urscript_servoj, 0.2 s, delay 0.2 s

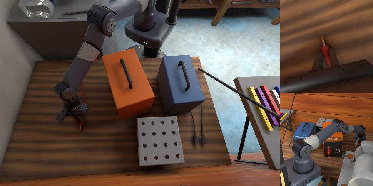R joints 2 84 26 18 50 -42, 803 20 18, 35 22 -91, 51 -86 0, 20. Torso joints 401. Base. Camera 773 354 732, -36 -18 -91, -50 87 3
servoj([0.0430, 1.4729, 0.4570, 0.3086, 0.8712, -0.7392])
rq_move(208)
set_torso([0.401])
set_base([0.000, 0.000, 0.0000])

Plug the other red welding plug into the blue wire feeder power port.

servoj([0.0494, 1.3927, 0.5509, 0.3104, 0.8623, -0.7402])
rq_move(255)
set_base([0.000, 0.000, 0.0002])
